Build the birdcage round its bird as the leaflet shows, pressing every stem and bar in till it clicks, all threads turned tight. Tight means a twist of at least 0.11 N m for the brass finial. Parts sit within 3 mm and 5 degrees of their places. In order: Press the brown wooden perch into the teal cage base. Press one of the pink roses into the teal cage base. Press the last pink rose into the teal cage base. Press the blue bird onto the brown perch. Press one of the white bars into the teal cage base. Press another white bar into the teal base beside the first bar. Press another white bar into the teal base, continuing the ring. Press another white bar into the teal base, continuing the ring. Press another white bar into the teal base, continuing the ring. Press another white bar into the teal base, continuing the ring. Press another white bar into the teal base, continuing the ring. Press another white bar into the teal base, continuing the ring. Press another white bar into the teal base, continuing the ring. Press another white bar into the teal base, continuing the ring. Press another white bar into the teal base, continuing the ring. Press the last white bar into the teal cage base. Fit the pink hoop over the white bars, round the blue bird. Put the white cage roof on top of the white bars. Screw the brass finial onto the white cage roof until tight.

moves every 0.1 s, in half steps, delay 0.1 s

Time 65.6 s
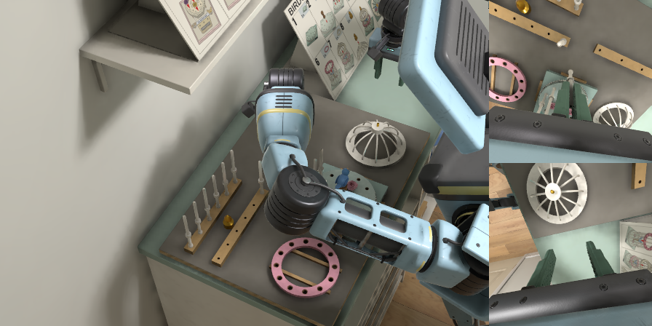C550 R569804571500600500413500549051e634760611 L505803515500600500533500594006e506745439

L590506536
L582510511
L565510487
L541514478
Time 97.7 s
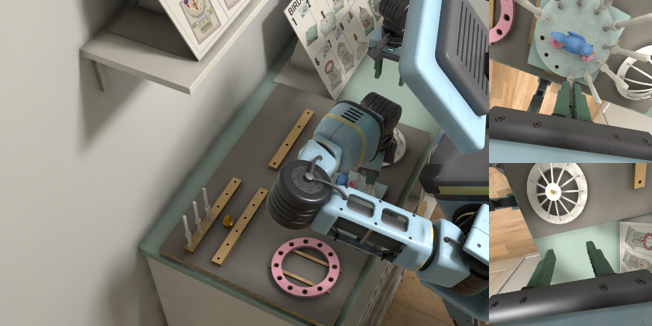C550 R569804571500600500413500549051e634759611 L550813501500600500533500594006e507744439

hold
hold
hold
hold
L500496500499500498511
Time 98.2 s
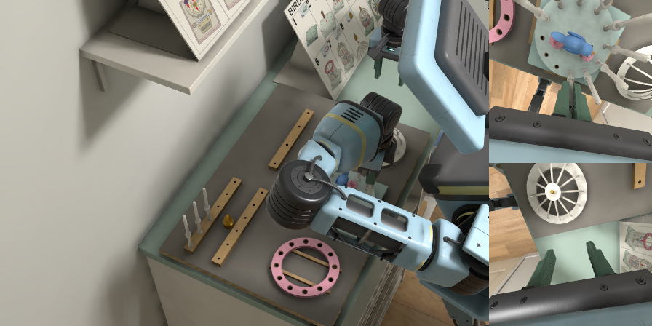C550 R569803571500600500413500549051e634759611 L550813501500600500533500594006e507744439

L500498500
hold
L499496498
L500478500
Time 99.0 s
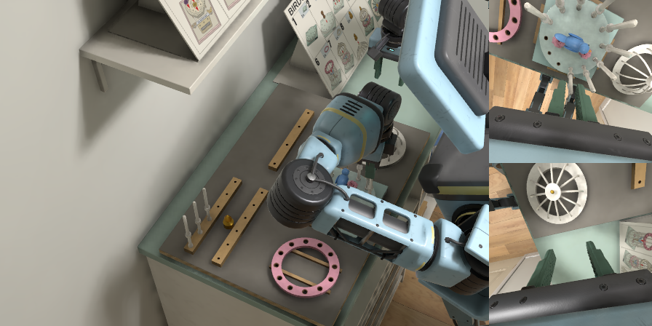C550 R569804571500600500413500549051e634759611 L549804501501600500533500594017e508739436

L429432489498500501507
L407458486
L394478486
L389494488
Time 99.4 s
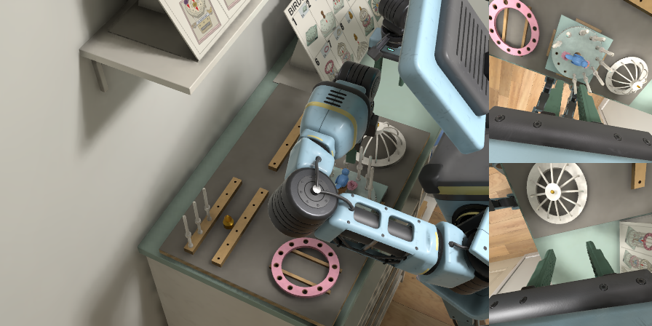C550 R569804571500600500413500549051e634759611 L535788498501600500533500594024e508736427

L389502490e489520468
L389508490501500502500e492518475
L389510490e493520484
L388514492e492522494
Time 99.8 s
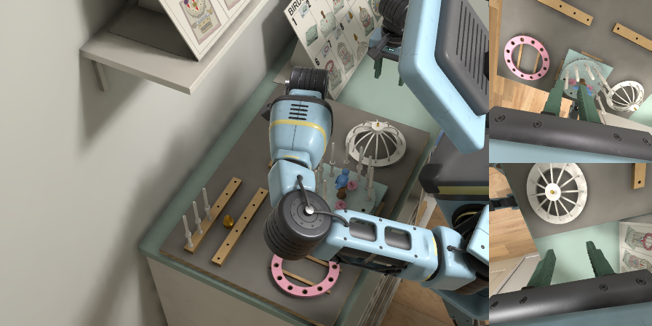C550 R569803571500600500413500549051e634759611 L511788495501600500533500594024e505741419

L389516494e492520502
L389518496e493520511
L389520496e494522519
L392526497e495522525
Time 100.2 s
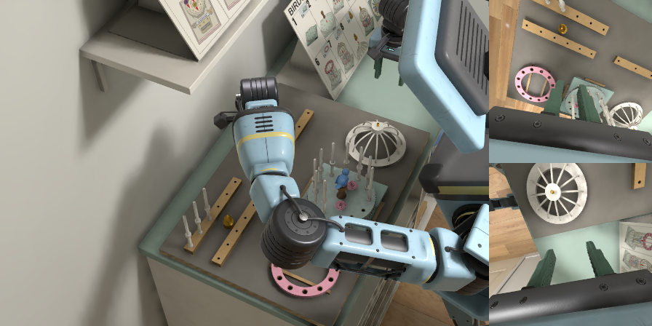C550 R569804571500600500413500549051e634759611 L487791494501600500533499594024e503745419

L392530497
L399542499
L408556501
L435574502
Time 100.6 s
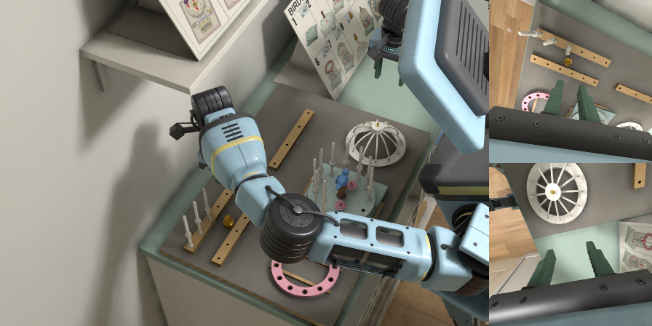C550 R569803571500600500413500549051e634759611 L464797492501600500533499594024e502751426

L465584501
L486574502e497528503
L497554503e498516501
L501528502e497512499
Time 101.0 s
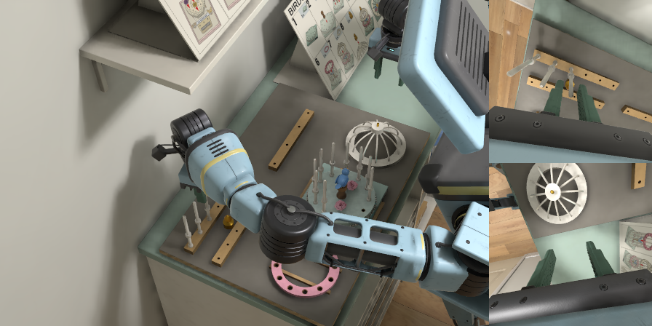C550 R568804571500600500413500549051e634760611 L455814492501600500533500594024e501760431

hold
hold
hold
hold
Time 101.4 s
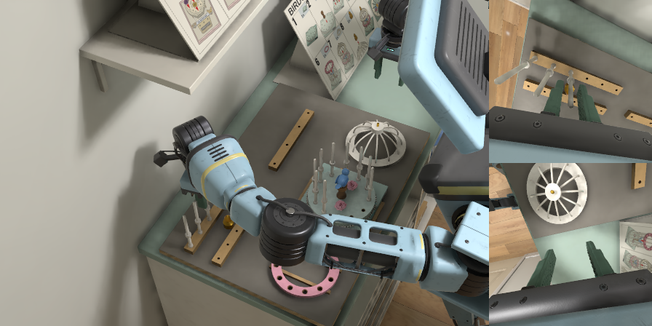C550 R569804571500600500413500549051e634759611 L455817492500600500533500594024e501761431

hold
L500500500500500500476
hold
hold
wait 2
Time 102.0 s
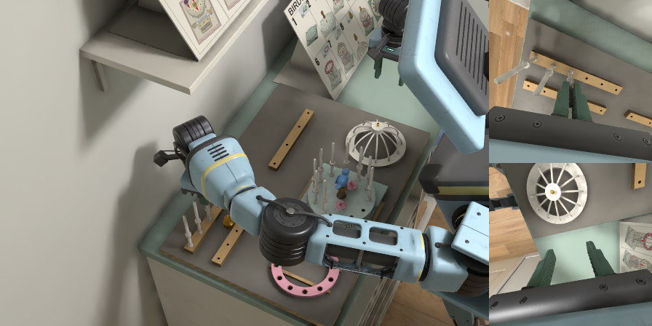C550 R569804571500600500413500549051e634759611 L455817492500600500533500594006e501761431

hold
L500488500
L500468500
L511452496
L532446489
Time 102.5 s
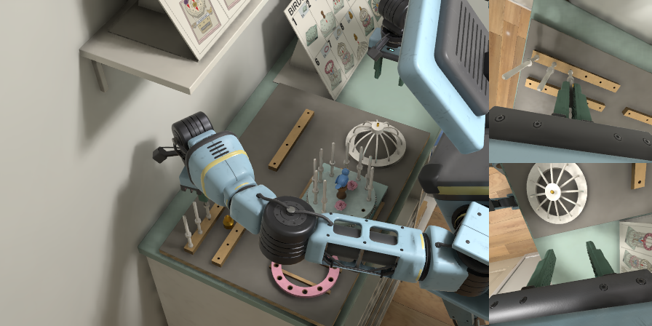C550 R568804571500600500413500549051e634759611 L455813492500600500533500594006e501760431

L557452481
L582466475e501472432
L599484474e504474429
L605494474
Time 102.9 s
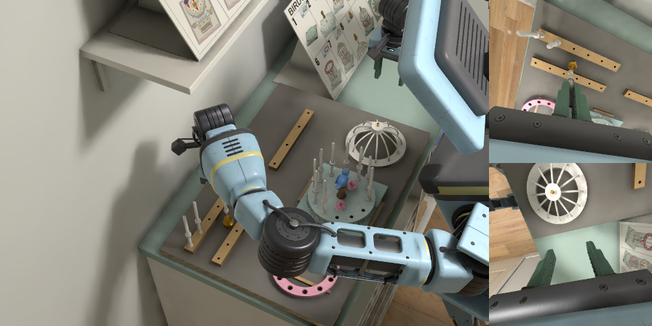C550 R569804571500600500413500549051e634760611 L469804488499600500533500594006e501754421

L606500478
L608504484
L610506488
L611506491e505490482
